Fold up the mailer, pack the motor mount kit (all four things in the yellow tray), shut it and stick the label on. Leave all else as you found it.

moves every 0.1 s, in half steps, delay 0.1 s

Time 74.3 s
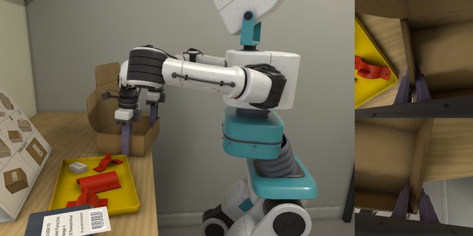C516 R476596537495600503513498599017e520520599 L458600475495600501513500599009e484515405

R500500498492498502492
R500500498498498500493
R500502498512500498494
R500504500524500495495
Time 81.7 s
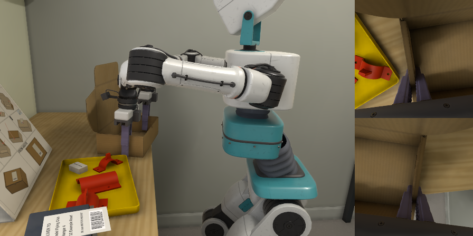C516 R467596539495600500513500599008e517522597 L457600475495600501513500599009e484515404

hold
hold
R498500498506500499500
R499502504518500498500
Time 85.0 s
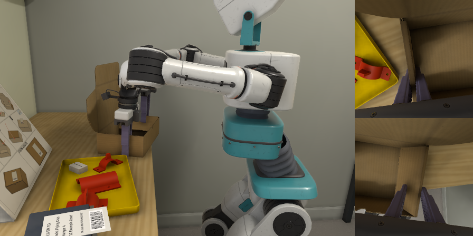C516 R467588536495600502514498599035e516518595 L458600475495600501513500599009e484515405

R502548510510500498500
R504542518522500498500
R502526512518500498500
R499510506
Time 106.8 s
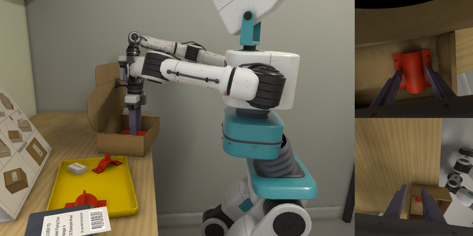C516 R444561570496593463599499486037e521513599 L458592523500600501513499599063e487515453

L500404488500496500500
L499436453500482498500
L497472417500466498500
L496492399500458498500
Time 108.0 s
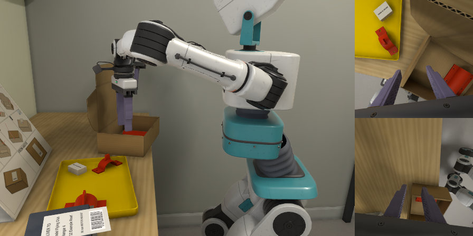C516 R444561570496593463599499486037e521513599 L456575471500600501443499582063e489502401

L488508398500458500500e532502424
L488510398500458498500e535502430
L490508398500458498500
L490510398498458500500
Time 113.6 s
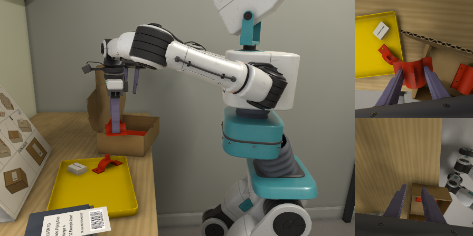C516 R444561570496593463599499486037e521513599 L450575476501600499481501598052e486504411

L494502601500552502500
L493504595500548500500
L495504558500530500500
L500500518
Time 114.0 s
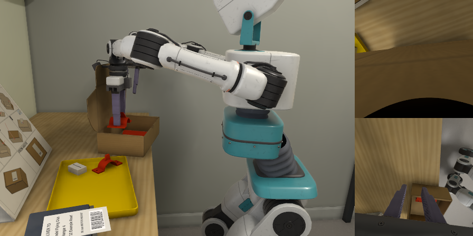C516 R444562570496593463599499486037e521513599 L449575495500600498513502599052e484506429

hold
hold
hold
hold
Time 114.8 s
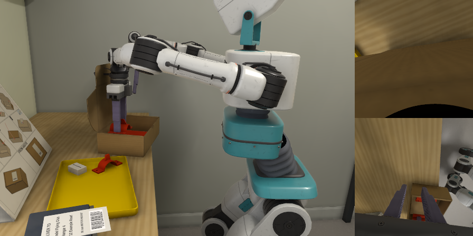C516 R444561570496593463599499486037e521513599 L449586495500600499514501599052e482512429

L500558500
L500548500
L500536500
L500526500
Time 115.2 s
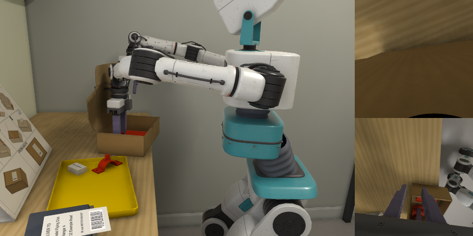C516 R444561570496593463599499486037e521513599 L449597494500600499513501599052e481517429

L500512500
hold
hold
L500504500500500500512
hold
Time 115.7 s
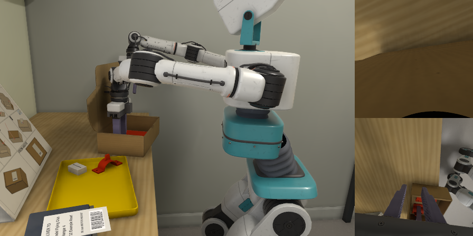C516 R444561570496593463599499486037e521513599 L449599495500600500513500599052e481518428

hold
hold
hold
hold
L500482498
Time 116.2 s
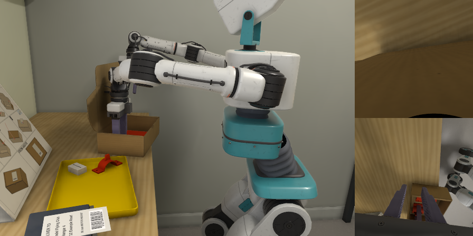C516 R444561570496593463599499486037e521513599 L448599495500600500513500599064e481518428

L500444500e506464499
L500412500
L502402500
L502418481500506500500
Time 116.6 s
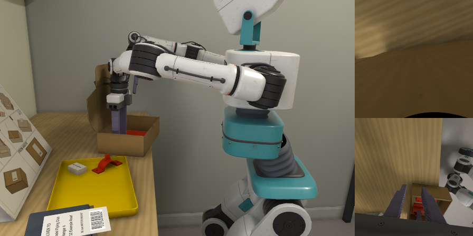C516 R444561570496593463599499486037e521513599 L449585495500600500514500599064e483510428

L505446452500516500500
L503472424498524500500
L500490410500526498500
L499500406500528498500
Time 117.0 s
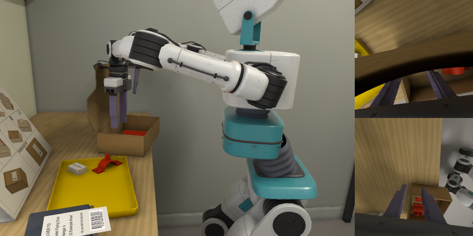C516 R444561570496593463599499486037e521513599 L449575483499600500526501596064e484506414

L497506407500530500500e517502421
L495510407498530500500
L494516407498530498500
R500500500 L495532415500528498500
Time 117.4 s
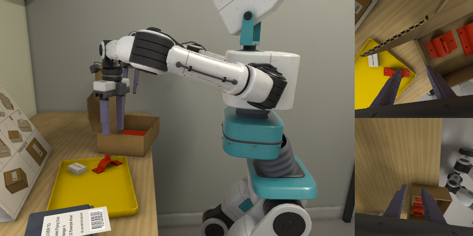C516 R444561570496593463599499486037e521513599 L448576462499600500547501588064e489508396

L498552431500524498500
L501548453498516500500
L502524479
L499504496500502500500
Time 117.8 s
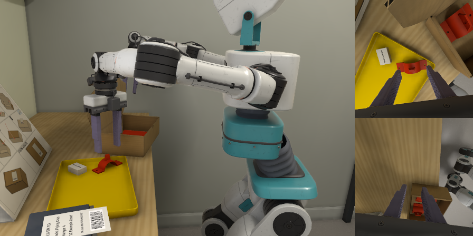C516 R444561570496593463599499486037e521513599 L448585449500600500560501580064e492513388

hold
hold
L498536498
L495568497
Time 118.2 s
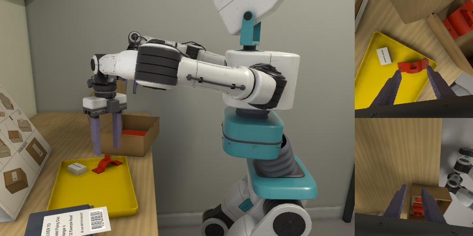C516 R444561570496593463599499486037e521513599 L448586449500600500561500580064e491514388

L495566495e495520503
L498544498e496510503
L500520500
hold
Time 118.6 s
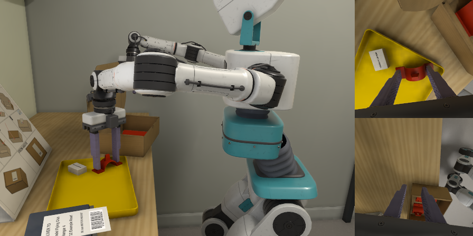C516 R444561570496593463599499486037e521513599 L447598448500600500561500580064e490517389

hold
L500502500498500500494
hold
hold
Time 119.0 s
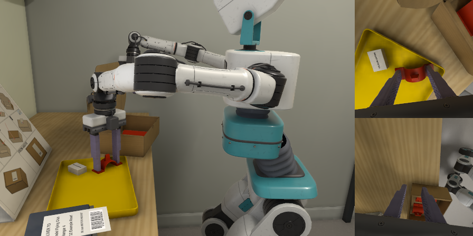C516 R444561570496593463599499486037e521513599 L447598448500600499561501580064e490517389

hold
hold
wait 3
L500504498500498500494
L500502498500498500494
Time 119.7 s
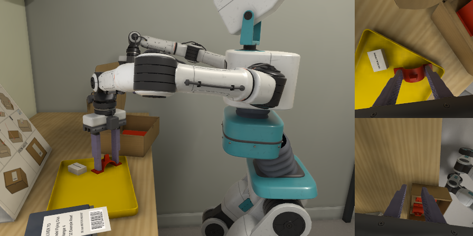C516 R444561570496593463599499486037e521513599 L447598449500600499561501580056e490517389

L500502498500500500494
L500502500498500500494
hold
L500502500500500500494
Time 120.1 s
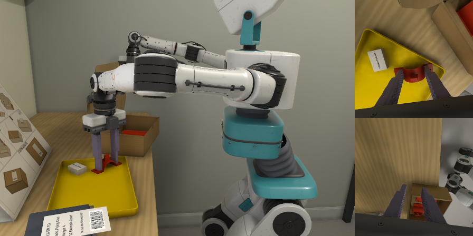C516 R444561570496593463599499486037e521513599 L447598448500600499560501580052e490517389

hold
hold
L500472500
L500440502
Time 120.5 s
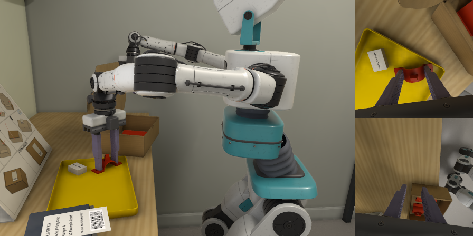C516 R444561570496593463599499486037e521513599 L448598448500600500560500580052e491517388

L502414510500496500500
L508410521500492500500
L518428549500484500500
L528454578500474500500
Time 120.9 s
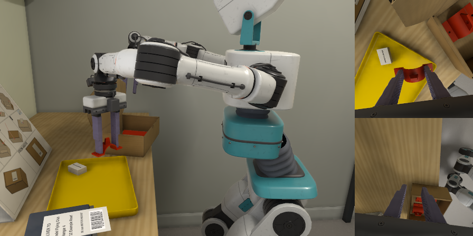C516 R444561570496593463599499486037e521513599 L449580452499600500556500583052e491509391

L531474594498468500500e481472565
L532484598500468500500e480476573
L532492600502468500500e483482575
L534498599502468500500e487484576
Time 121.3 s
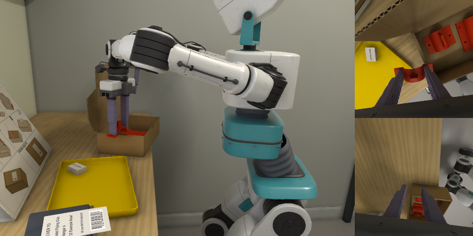C516 R444561570496593463599499486037e521513599 L455575472500600499536501593052e486504407

L536502597502468500500e489490578
L536504589502472500500
L521504555502482500500
L508500519
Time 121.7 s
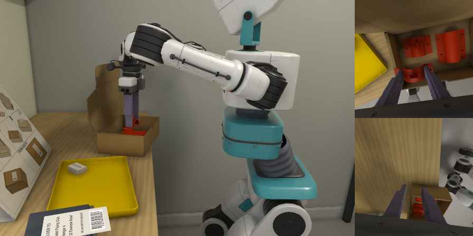C516 R444561570496593463599499486037e521513599 L463575492500600499515501599052e485503421

L500500500
hold
hold
hold
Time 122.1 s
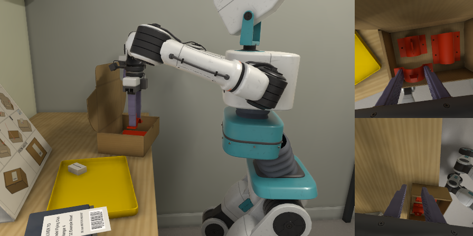C516 R444561570496593463599499486037e521513599 L463575493500600500514500599052e485503421

L498532500
L498566500
L500578498
L500570498
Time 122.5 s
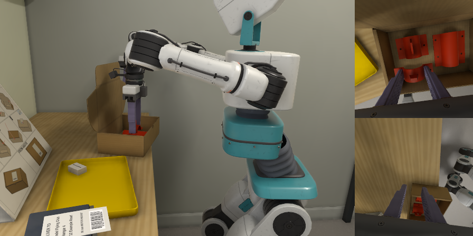C516 R444561570496593463599499486037e521513599 L463586493500600499514500599052e483508421

L500558500
L500548500
L500536500
L500526500
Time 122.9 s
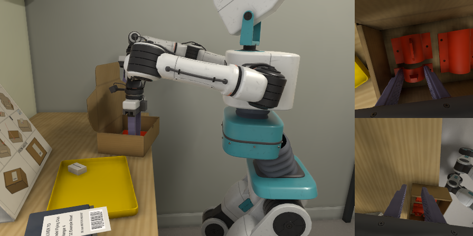C516 R444561570496593463599499486037e521513599 L463597493500600500514500599052e482514422

L500514500
L500504500
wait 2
L500504500498500500510
L500504500500500500509
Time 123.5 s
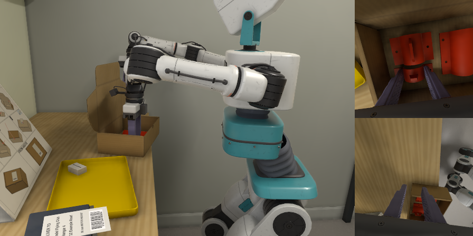C516 R444561570496593463599499486037e521513599 L463599492500600500514500599052e482515422

hold
hold
hold
hold
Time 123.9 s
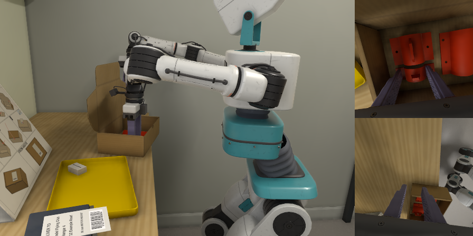C516 R444561570496593463599499486037e521513599 L463599492500600500514500599061e482515422

L502480500
L500436500e508460498
L498402498
L499394496
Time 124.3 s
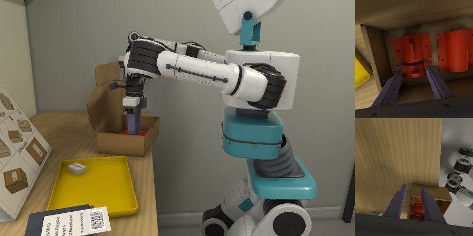C516 R444561570496593463599499486037e521513599 L463587492500600500514500599061e483508421

L491418473499504504500
L473454438500512512500
L462484412504518518500
L456498403506520519500
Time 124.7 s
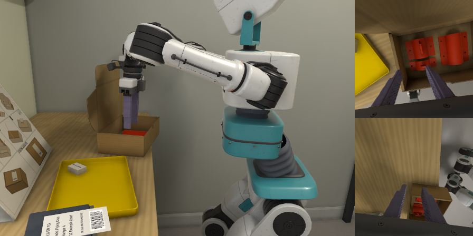C516 R444561570496593463599499486037e521513599 L458575481492600501521500598061e487503408

L454502405506522519500e530508398
L453504408506522519500e537514401
L451506408506520519500e542520406
L449508408506520521500e547526411
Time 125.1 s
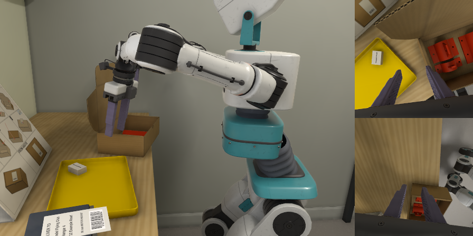C516 R444561570496593463599499486037e521514599 L448576460478597509537500593061e495506386

L442510416508520521500
L436518423508520519500
L430530437507518517500
L430546455507516515500
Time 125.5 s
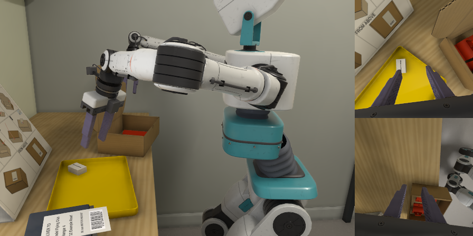C516 R444561570496593463599499486037e521514599 L434580443467592519550500586061e503514372

L446542474504512511500
L475522489
hold
hold
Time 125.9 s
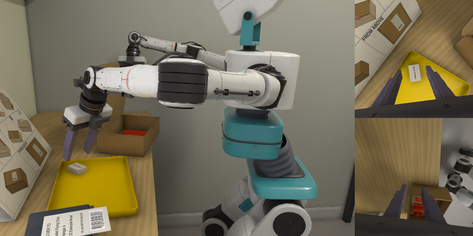C516 R444561570496593463599499486037e521514599 L427585440463590523555501583061e504518370

hold
L502532500500500500481
L502560498502498500500
L501558496
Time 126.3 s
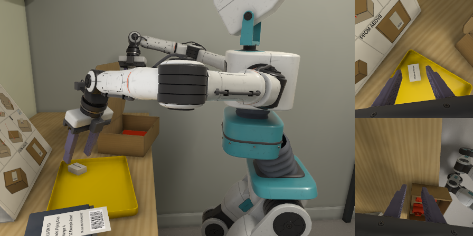C516 R444561570496593463599499486037e521514599 L427592440463590523555500584061e504520370

L502538498e496506503
L502518500
L500504502
hold
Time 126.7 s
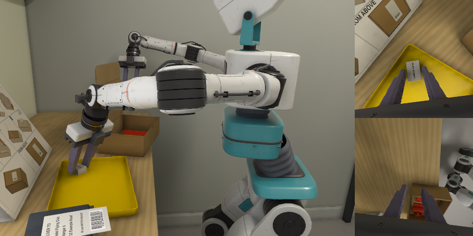C516 R444561570496593463599499486037e521513599 L427597439463590524554500584042e503521370

L500500500
hold
hold
L500500500500500500497
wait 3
L500500500500500500497
hold
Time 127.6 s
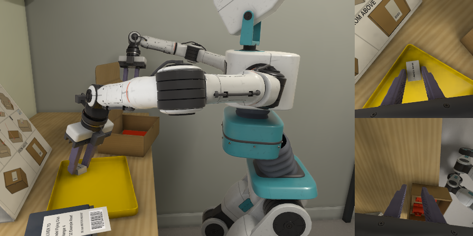C516 R444561570496593463599499486037e521513599 L427597439463590524554500584036e503521370

L500500500500500500497
hold
L500500500500500500497
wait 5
L500472500
